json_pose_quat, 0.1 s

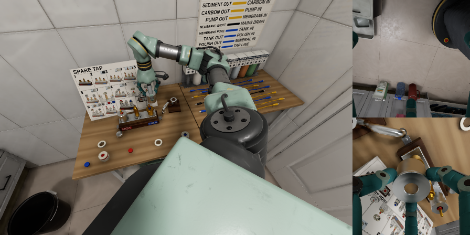R 457 -434 202, -1 0 -100, 20 98 -1, 44, tips 0 -30 146, 27 15 146, -25 15 146. L 345 385 337, 0 0 -100, 0 -100 0, 142, tips 0 82 147, 71 -41 147, -71 -41 147. Base. Head -57 50. Camera 67 -64 651, 34 -54 -77, -84 -54 0
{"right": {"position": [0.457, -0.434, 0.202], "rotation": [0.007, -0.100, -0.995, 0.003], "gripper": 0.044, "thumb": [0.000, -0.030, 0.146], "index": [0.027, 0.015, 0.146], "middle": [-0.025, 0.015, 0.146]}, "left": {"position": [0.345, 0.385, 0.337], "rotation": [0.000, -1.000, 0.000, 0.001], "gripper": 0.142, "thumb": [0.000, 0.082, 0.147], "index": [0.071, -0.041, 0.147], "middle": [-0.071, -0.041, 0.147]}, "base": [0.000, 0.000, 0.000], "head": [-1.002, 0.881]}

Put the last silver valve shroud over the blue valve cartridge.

{"right": {"position": [0.469, -0.419, 0.193], "rotation": [0.007, -0.099, -0.995, 0.002], "gripper": 0.029, "thumb": [0.000, -0.020, 0.143], "index": [0.014, 0.008, 0.142], "middle": [-0.012, 0.007, 0.141]}, "left": {"position": [0.344, 0.385, 0.337]}}
